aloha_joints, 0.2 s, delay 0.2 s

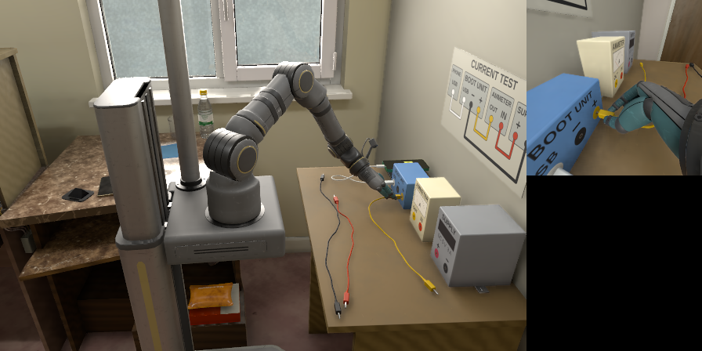R joints -45 55 -6 93 113 -59 20, 528 157 37, 72 -5 -69, -5 -100 2, 0, tips 12 31 103, 13 49 105, 6 38 52. Torso joints 573. Base. Camera 78 -905 693, 5 88 -47, 100 -7 -3
[-0.777, 0.956, -0.110, 1.622, 1.974, -1.031, 0.357, 0.00, 0.012, 0.031, 0.103, 0.013, 0.049, 0.105, 0.006, 0.038, 0.052, 0.573, 0.000, 0.000, 0.000]

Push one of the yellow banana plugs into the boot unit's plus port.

[-0.774, 0.988, -0.137, 1.562, 1.994, -1.013, 0.316, 0.00, 0.015, 0.050, 0.095, 0.018, 0.027, 0.094, 0.006, 0.038, 0.052, 0.573, 0.000, 0.000, 0.000]
